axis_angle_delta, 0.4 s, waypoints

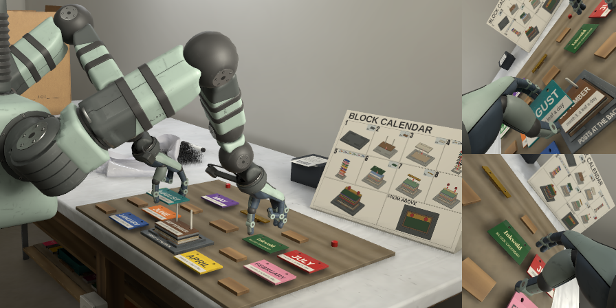R 557 -197 83, 1 -1 -100, 100 0 1, 67, tips 12 0 104, 20 79 105, 6 79 105, -8 34 56. L 453 27 108, 1 0 -100, -100 1 -1, 54, tips 13 -6 104, 20 -73 105, 6 -73 105, -8 -35 49. Base. Camera -303 -1130 566, 61 75 -25, 78 -62 4

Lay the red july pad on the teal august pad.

right position: 3.6 -6.9 -1.3; rotation: 0.99 0.05 0.08 0.6; gripper: 6.7; thumb: 0.0 0.0 0.0; index: 0.0 0.0 0.0; middle: 0.0 0.1 0.0; ring: 0.0 0.0 0.0
left position: 0.2 -0.9 -0.1; rotation: -0.74 -0.43 -0.52 0.2; gripper: 4.0; thumb: 0.0 -0.7 0.0; index: 0.0 0.4 0.0; middle: 0.0 0.2 0.0; ring: 0.0 0.0 0.1
base: 0.0 0.0 0.0
